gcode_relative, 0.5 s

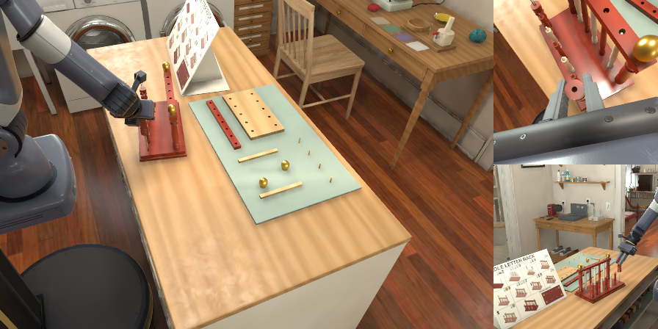R 403 76 160, 29 58 -76, 90 -44 0, 23. Base. Camera 288 -871 891, 31 63 -71, 91 -40 4

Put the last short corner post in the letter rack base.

G91 G1 X1.5 Y0.3 Z-64.7 A0.1 B-0.4 C-0.4 S0.5
